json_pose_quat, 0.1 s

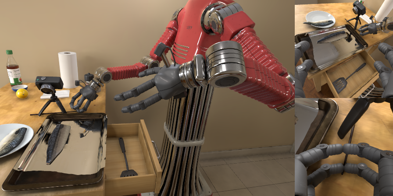R 658 56 159, 64 26 -72, 37 -93 0, 0, tips 18 -8 130, 18 6 130, -18 7 130, -18 -8 131. L 411 486 431, 66 -60 -45, -57 -79 22, 115, tips 18 65 147, 18 -65 147, -18 -65 147, -18 65 147. Camera 483 948 610, -21 -90 -39, -98 20 7
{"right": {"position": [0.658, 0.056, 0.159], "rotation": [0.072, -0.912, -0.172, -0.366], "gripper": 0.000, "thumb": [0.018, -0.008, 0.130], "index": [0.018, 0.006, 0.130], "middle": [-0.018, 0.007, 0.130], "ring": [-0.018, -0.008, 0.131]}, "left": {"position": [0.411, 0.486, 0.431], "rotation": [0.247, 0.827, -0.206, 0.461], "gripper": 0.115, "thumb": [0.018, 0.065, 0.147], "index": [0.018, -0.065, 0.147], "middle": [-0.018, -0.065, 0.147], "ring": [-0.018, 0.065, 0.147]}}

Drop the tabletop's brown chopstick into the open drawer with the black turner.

{"right": {"position": [0.628, 0.047, 0.160], "rotation": [0.064, -0.915, -0.156, -0.367], "thumb": [0.018, -0.007, 0.130], "index": [0.018, 0.005, 0.129], "middle": [-0.018, 0.005, 0.129], "ring": [-0.018, -0.005, 0.129]}, "left": {"position": [0.429, 0.447, 0.410], "rotation": [0.216, 0.850, -0.216, 0.429], "gripper": 0.098, "thumb": [0.018, 0.057, 0.147], "index": [0.018, -0.054, 0.147], "middle": [-0.018, -0.054, 0.147], "ring": [-0.018, 0.054, 0.147]}}
